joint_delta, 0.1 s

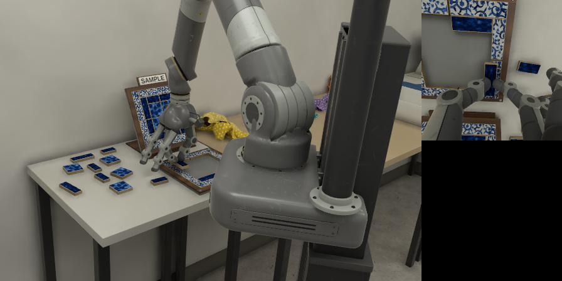R joints 48 38 -8 113 1 35 -122, 351 -403 859, 0 0 -100, 63 77 0, 2, tips 0 -14 176, 30 106 170, 0 12 178, -30 106 171. Torso joints 793. Base. Camera 53 917 1482, 14 -91 -39, -98 -17 6

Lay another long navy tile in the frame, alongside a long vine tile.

R518501501498498501487498t500504498i500500500m500495497r500500500 B500500500
